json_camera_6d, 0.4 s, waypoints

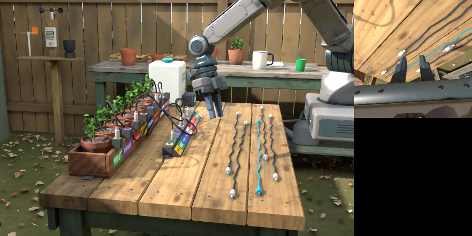R 127 -13 1366, 21 98 0, 76 -17 63, 23. Base. Camera 487, 1 -97 -25
{"arm": {"position": [0.127, -0.013, 1.366], "rotation": [-0.613, 0.135, 0.778, 0.760, -0.167, 0.628], "gripper": 0.023}, "base": [0.000, 0.000, 0.000]}

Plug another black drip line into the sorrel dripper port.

{"arm": {"position": [0.148, 0.035, 1.353], "rotation": [-0.264, 0.331, 0.906, 0.951, -0.068, 0.302], "gripper": 0.023}, "base": [0.000, 0.000, 0.000]}
